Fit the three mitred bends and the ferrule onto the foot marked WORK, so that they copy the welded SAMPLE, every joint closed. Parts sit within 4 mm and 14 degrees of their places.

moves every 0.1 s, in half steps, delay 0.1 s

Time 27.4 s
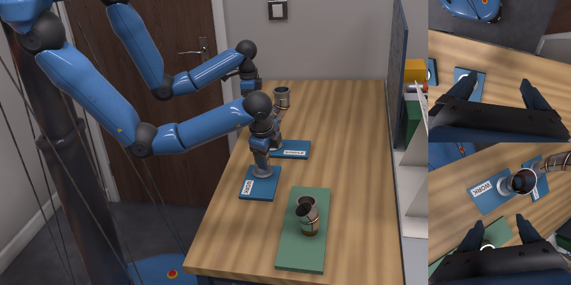C530 R525678527511593535551465578070e441640511 L516688632500600500522500598094e440651623

R534522398486506495500
R538522399492506491500
R540522400494506488503
R537524408494506488500
R532522417497506488500
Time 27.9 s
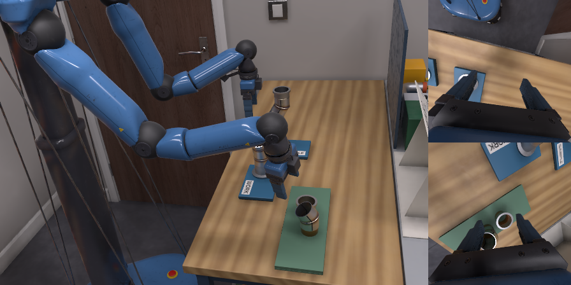C530 R534684502518595527553468578070e446636503 L516688632500600500522500598094e440651623

R525516439498504489500
R516512462500502493495
R509506482
R503502492
R501502498498500499505
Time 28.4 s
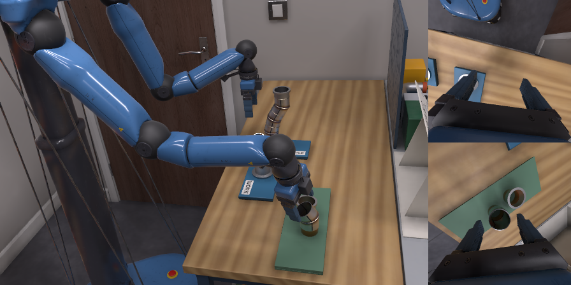C530 R540689487525593526553465577073e449632497 L516688632500600500522500598094e440651623

hold
hold
hold
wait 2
R506514505
R510530510
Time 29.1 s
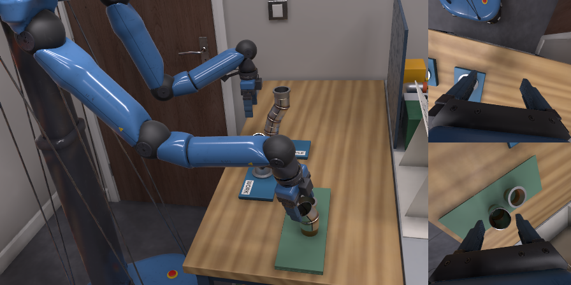C530 R541690487526593525553465577068e450632497 L516688632500600500522500598094e440651623

R512534511
R510530507
R505518504
hold
hold
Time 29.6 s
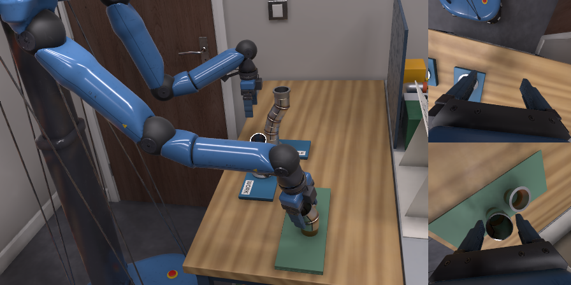C530 R543697489526593525553465577068e452630497 L516688632500600500522500598094e440651623

R499498502500500500471
hold
R500500500
hold
hold
hold
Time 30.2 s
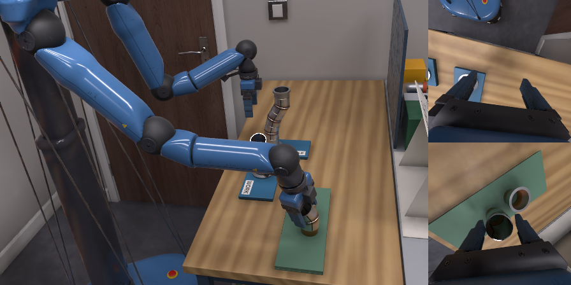C530 R543697489526593525553465577052e452630497 L516688632500600500522500598094e440651623

hold
hold
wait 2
R499472502500506500500
R496446502503512502500
R494436505506522505500
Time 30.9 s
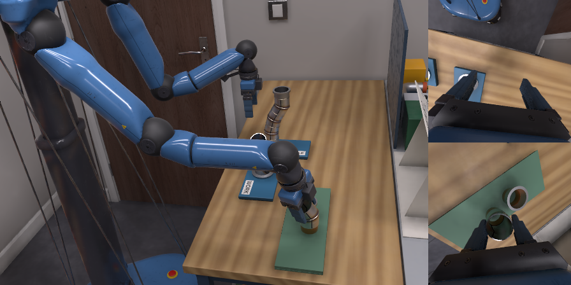C530 R543693489526593524555465575052e451631498 L516688632500600500522500598094e440651623

R490436507508530506500
R486438512510532507500
R482446517510532507500
R481450518510532507500
R480454520511534508500
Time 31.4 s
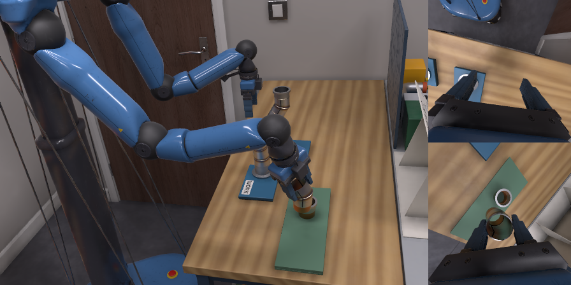C530 R539677492527593524576464553052e447634499 L516688632500600500522500598094e440651623

R478456523511534508500
R476458525510532507500
R477462528510532507500
R478464529511534508500
R479468532511534508500
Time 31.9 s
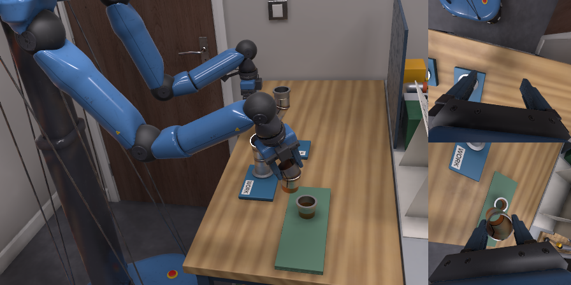C530 R533665499528593524591466522052e444637502 L516688632500600500522500598094e440651623

R479470532512532507500
R479470534512532507500
R481472536511532508500
R481476538511532508500
R480478540511532508500
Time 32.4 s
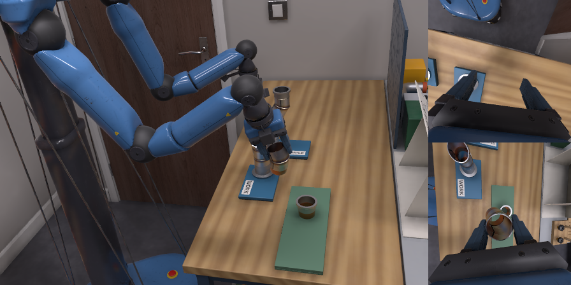C530 R527657510529592525595474485052e440640507 L516688632500600500522500598094e440651623

R482480541511532508500
R483482542511532508500
R483486542513532510500
R484488545513532510500
R483490547511532508500
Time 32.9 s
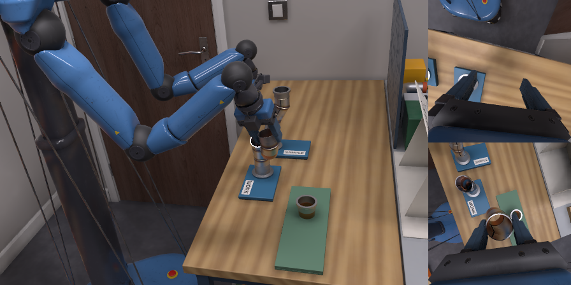C530 R522653521530592526587485454052e438642512 L516688632500600500522500598094e440651623

R483494550511532508500
R483498552513532510500
R485502551513532510500
R485506551513532510500
R483510552513532510500
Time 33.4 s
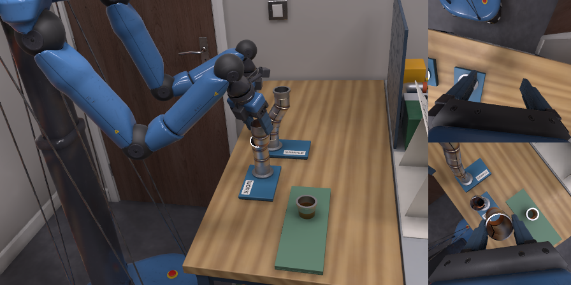C530 R518653536530591528569499428052e434644517 L516688632500600500522500598094e440651623

R485514551511530508500
R487518548511526508500
R489516534508518506500
R494512521505512504500
R499506512503506502500
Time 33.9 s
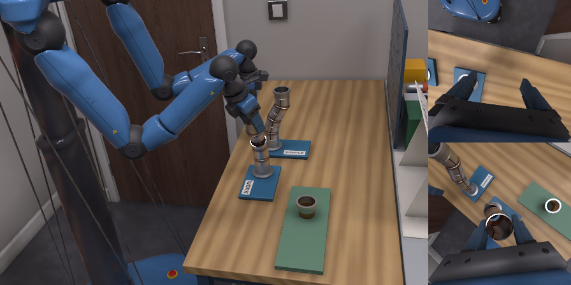C530 R515658547530591529552509415052e430646520 L516688632500600500522500598094e440651623

R499504504502504501500
hold
hold
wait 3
R499500502
R500504503503502500500
